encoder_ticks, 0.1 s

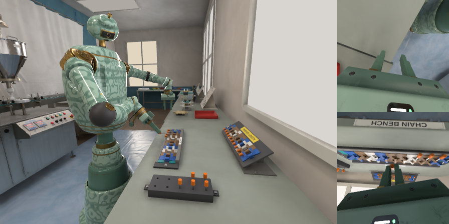R joints 48 34 -91 128 40 -120 116, 385 -111 80, 70 -5 -71, -15 96 -22, 11. L joints 68 71 -80 118 105 -97 -1, 376 339 119, -1 0 -100, -98 -21 0, 42. Torso joints 404. Base. Camera 555 -914 365, -14 97 -21, 99 14 -2
2592,2430,1017,3504,2502,682,3371,11,2818,2854,1135,3386,3239,945,2032,42,404,0,0,2048

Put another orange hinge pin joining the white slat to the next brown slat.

2524,2355,1017,3426,2404,721,3504,0,2816,2852,1134,3383,3236,947,2031,42,406,0,0,2048
